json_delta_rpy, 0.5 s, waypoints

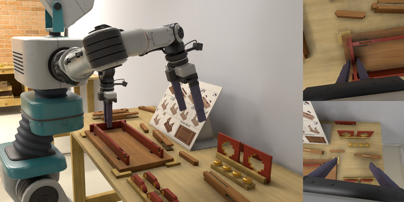R 366 -442 238, 30 -8 -95, -26 -97 0, 128. L 341 125 52, 0 0 -100, -12 -99 0, 25. Base. Camera -282 -1159 494, 55 80 -22, 83 -56 1

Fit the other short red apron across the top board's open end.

{"left": {"position": {"x": -0.1, "y": 0.0, "z": 53.1}}}
